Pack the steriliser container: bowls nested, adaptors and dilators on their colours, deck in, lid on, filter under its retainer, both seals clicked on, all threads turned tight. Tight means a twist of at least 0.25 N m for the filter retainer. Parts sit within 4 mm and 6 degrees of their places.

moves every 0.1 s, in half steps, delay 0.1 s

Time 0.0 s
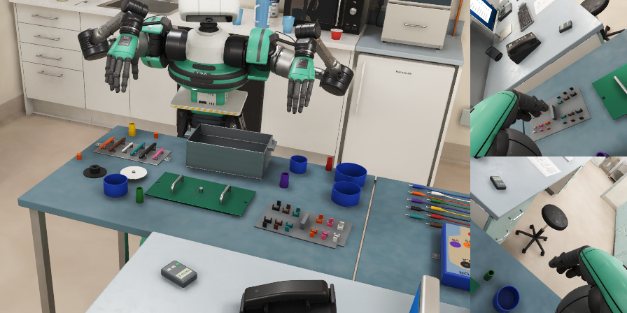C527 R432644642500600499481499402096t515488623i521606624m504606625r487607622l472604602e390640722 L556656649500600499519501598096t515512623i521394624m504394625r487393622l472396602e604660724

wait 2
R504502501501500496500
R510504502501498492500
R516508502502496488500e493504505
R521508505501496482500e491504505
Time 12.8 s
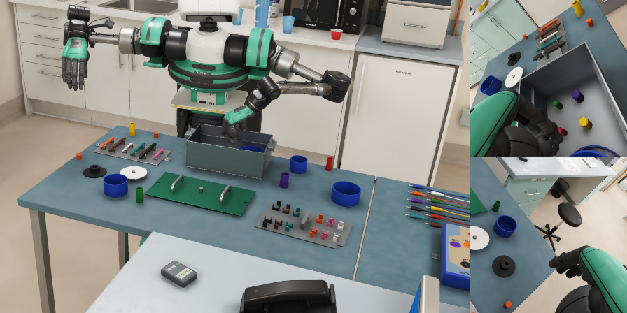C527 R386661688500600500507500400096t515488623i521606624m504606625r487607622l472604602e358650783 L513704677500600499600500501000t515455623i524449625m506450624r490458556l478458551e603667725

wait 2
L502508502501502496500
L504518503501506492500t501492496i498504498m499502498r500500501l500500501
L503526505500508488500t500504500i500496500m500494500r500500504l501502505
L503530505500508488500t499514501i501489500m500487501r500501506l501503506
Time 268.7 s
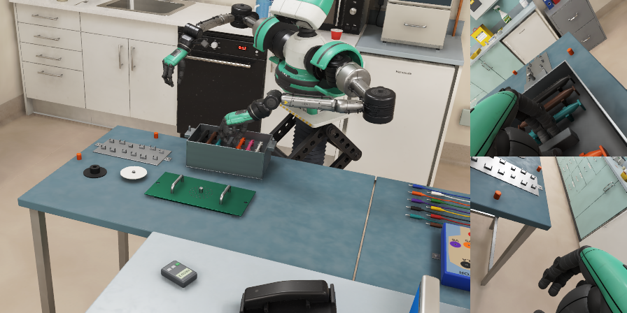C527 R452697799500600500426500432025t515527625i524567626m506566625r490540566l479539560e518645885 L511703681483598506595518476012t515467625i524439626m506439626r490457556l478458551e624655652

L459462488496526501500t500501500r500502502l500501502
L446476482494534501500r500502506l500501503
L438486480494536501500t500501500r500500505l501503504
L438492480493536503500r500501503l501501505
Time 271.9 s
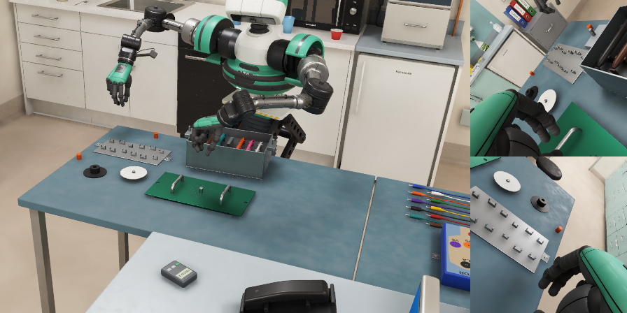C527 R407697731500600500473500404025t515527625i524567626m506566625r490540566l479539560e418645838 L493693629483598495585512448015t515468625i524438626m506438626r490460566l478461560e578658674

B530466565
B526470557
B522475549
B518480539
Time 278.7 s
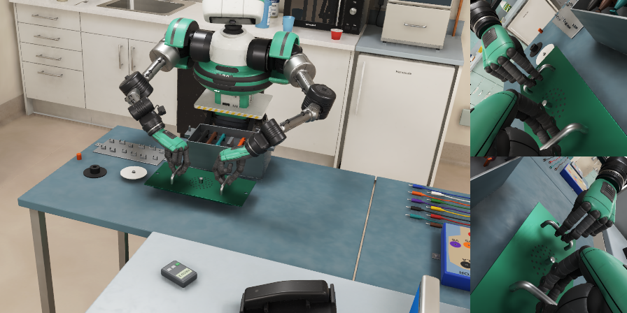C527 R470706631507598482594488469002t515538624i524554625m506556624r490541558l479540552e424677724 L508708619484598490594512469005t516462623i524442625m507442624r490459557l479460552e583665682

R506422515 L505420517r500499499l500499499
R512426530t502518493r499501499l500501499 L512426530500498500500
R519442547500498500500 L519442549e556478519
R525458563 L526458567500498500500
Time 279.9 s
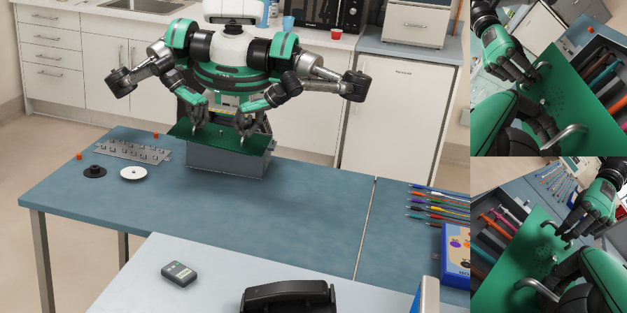C527 R485685668508598482596488473000t515543623i523551624m506552623r490543556l478542551e408679736 L523686658484598489596512474005t516462623i524442624m507442624r490458556l478459551e618657704

R527486571 L529488575502498500500
R528488567500496500500i499492497 L527490571
R523494558 L523494560500498498500
R517502545 L517502547
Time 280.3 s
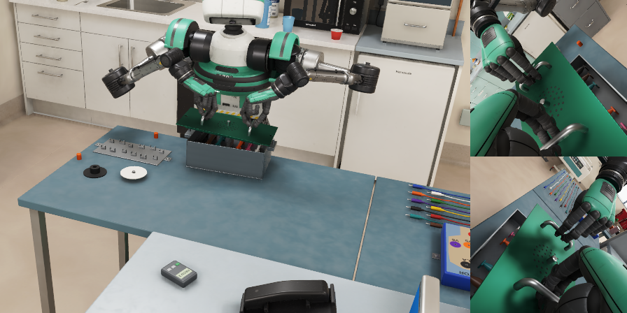C527 R490683682508598482596488475000t515543623i523551625m506552623r490543556l478542551e406680739 L529685673485598489596512476005t516462623i524442624m507442624r490458556l478459551e626653716

R508512524m500496499 L508512526502498500500
R503518509 L503516509
Rt501512496m500496498 L500512500
Ri498492497
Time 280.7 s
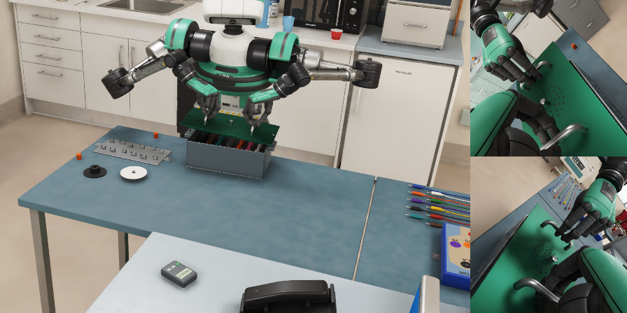C527 R491687686508598483596488475000t515543623i523551625m506551623r490543556l478542551e405682741 L530687677485598489596513477005t516462623i524442624m507442624r490458556l478459551e628652720

hold
R502498500i498491496 Lt502485494r500499499l500499500
Rm500496498
R500500500500498498500
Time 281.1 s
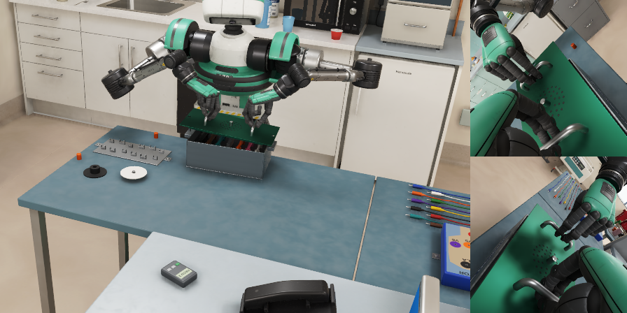C527 R491686685508598483596488475000t515543623i524551624m506551623r490543556l478542551e405682741 L530688677485598489596513477005t516462623i524442624m507442624r490457556l478458551e628652720

R500502502 L500498502498500498500
R500504502498500498500 L500500502
R500506502498500498500 L500500502499500496500
R500508500499500496500 L500502500499500496500
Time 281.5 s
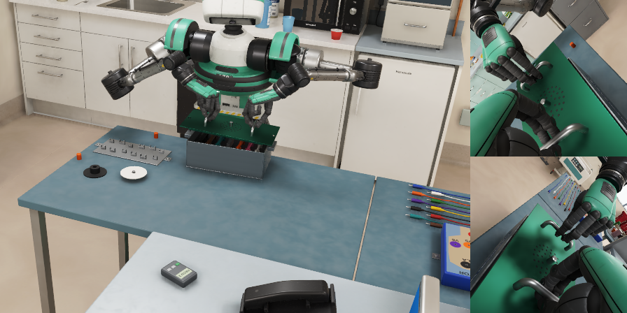C527 R491688686509598482596486476000t515543623i524551624m506551623r490543556l478542551e405683742 L530688677486598489597511477005t516462623i524442625m507442624r490457555l478458551e628652720

R500508500499500496500 L500502500499500496500
R500508502499500496500 L500502502499500496500
R500508502499500496500 L500502502497500495500
R500508502499498496500i497490496 L498502502499500496500
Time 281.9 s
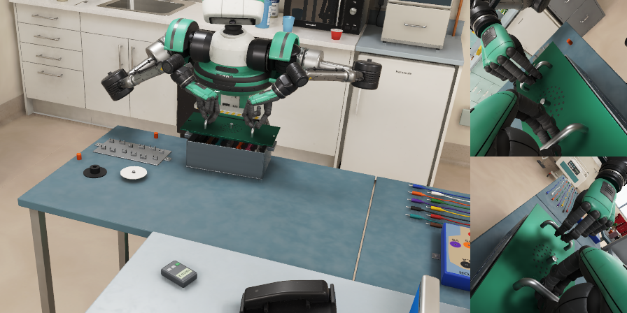C527 R492690685513597482595483476000t515543623i524551624m506551623r490543556l478542551e404685745 L530689677489599487597507476005t516462623i524442625m507442624r490457555l478458551e628653719

R500506502499498496500 L500500502499500496500
R500504500 L500500500
R502502500498500498500
hold
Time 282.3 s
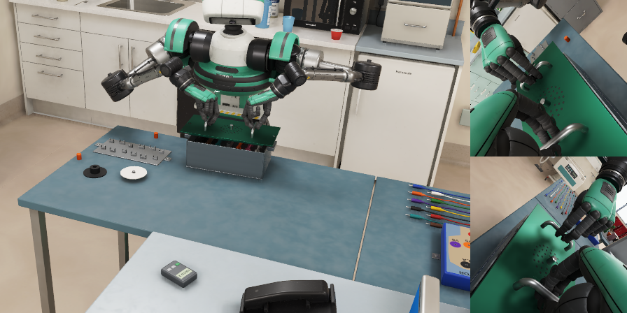C527 R492691685515597481595481476000t515543623i524551625m506551623r490543556l478542551e404686746 L530689677491599487597505476005t516462623i524442625m507442624r490457555l478458551e627653718

hold
R500498502
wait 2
R500502500 L500502502
R500506500 L500508500
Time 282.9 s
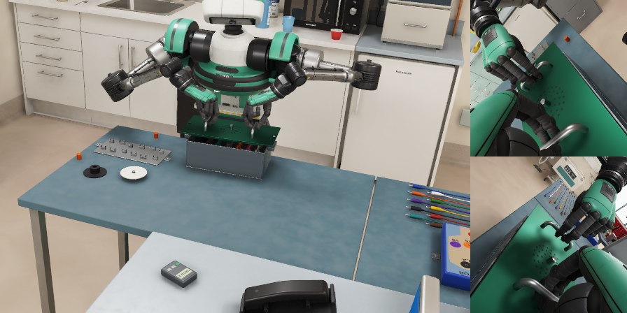C527 R492692685515597480595480476000t515543623i524551625m506551623r490543556l478542551e404686746 L530689677491599487597505476005t516462623i524442625m507442624r490457555l478458551e627653718

R500508502t502512496i496489495m499496498 L498510500
R500508502 L498510500
R500508502 L500508500
R500510500 L500508502
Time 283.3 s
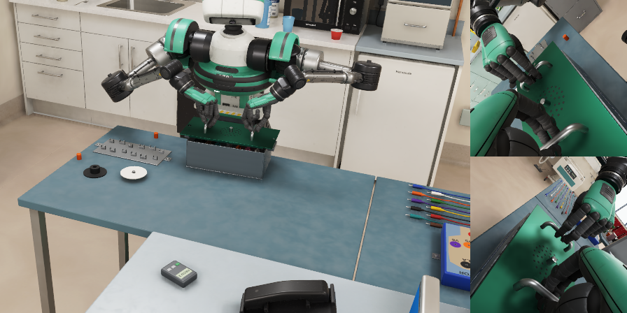C527 R492694685515597480595480476000t515543624i522551625m506551623r490543556l478542551e403687747 L530692676491599487597505476005t516462623i524442625m507442624r490457555l478458551e627653718

R500508500 L500508502
R500508500 L500508500
R500508502 L500508500
R500508502 L500508502
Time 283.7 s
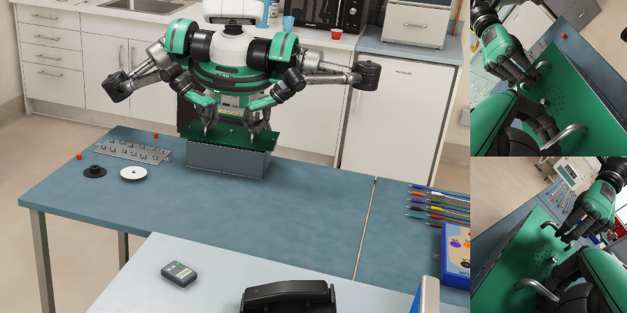C527 R492696685515597480595480476000t515543623i522551625m506551623r490543556l478542551e403688748 L530694676491599487597505476005t516462623i524442625m507442624r490457555l478458551e627654718

R500508502 L500508502
R502508500 L500508500
R502506500 L500506500
hold
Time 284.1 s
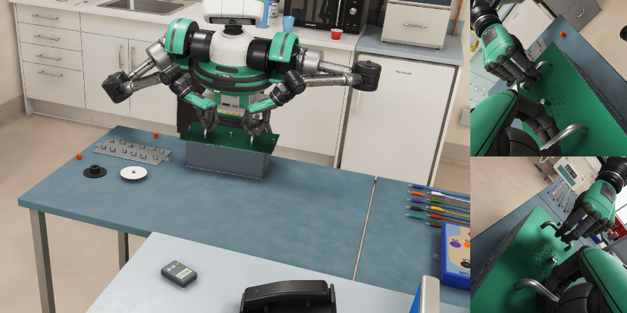C527 R492698685515597480595480476000t514543624i522551625m506551623r490543556l478542551e403689749 L530696676491599487597505476005t516462623i524442624m507442624r490457555l478458551e628654719

R500500502
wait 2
R500502500t501506498i499494498m500498499 L500500500t500493498i499503499m499503499
Rt500499500i500499500m500499500 Lt500501500i500501500m500501500
Ri500501500m500501500 Li500499500m500499500
Rt500498500i500501499m500502499 L500500500t500501500i500498500m500498500
Rt500497500i499502499m500503499 Lt500501500i500497500m500497500
Rt500496500i500502500m500503500 Lt500502500i500497500m500497500
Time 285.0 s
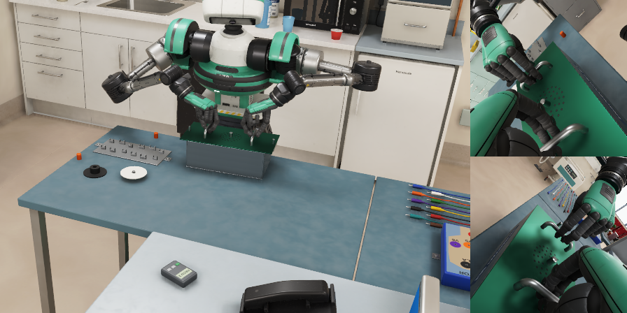C527 R492698685515597480595480476000t514542623i522553625m506553623r490543556l478542551e403689749 L530696677491599487597505476009t516464623i524440625m506440625r490457555l478458551e628654719

Rt500488501i500509500m500509501r500498503l501498502 Lt500506500i500495500m500495500r500501504l501502502
R500500500t501482502i501511501m500511502r500497504l501497503 Lt500506501r500501503l500501503
Rt501481502i501510501r500498506l500499505 Lt500505501i500497501m500497501r500502506l501502505
Rt501482502l500500503 Lt500503501r500501504l500501504
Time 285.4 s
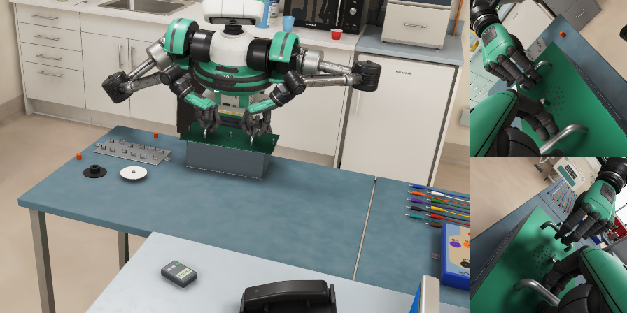C527 R492698685515597480595480477014t514534623i523563625m506563625r490540559l479539554e404689749 L530696677491599487597505476020t515470624i524435625m506435625r490458559l478459553e628654719

Rt501485502m501502501l500500502 Li500499500
Rt502486502r500500502l500500502 Lr500500502l500500502
Rm500501500r500500502 Lr500500502
Rr500500502l501500502 Lr500500502l501500502
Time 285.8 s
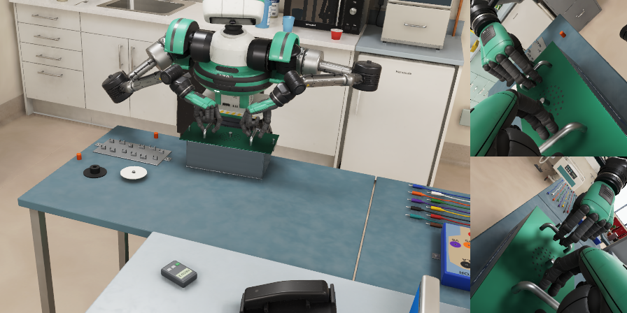C527 R492697685515597480595480477024t514527623i523566626m507566626r490540563l478539557e404688749 L530696677491599487597505476023t515472625i524434625m506434626r490459563l478460557e628654719

Rr500500502 L498486500r500500502
Rl501500501 L498466500
Rl500500501 L505458495502492500500r500501501l500501501
Rt502491502 L515466484502480500500
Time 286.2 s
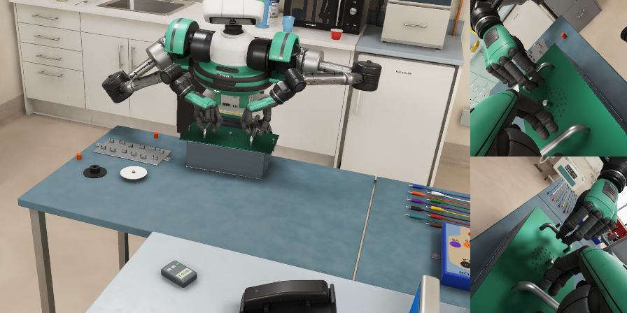C527 R492697685515597480595480477026t515526624i523566626m506566625r490540566l479539559e404688749 L530692676491599487597506477023t515472625i524434625m506434626r490459565l479460559e628653718

R498506500 L522482475504470501500r500500501
Rt502492502 L525496469504464501500
R498494500t502492502 L527506470506462499500
R496474501 L527508470506462499500
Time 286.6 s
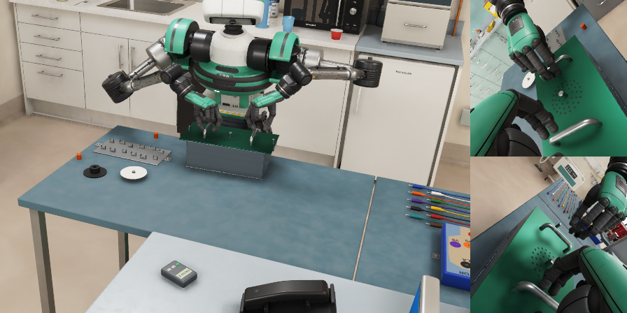C527 R492697685515597480595481477026t515525624i523566626m506566625r490540566l478539559e404688748 L535689671494599488600506500023t515472625i524434625m506434626r490460566l478461560e630651723

R483456491502502500500t501497501 L527508470504464501500
R461452476504504503500t499506499 L529506470504464501500
R439472460507506505500t498508499 L529506472504462501500
R421504449509508505500t499507499 L529506470504462501500
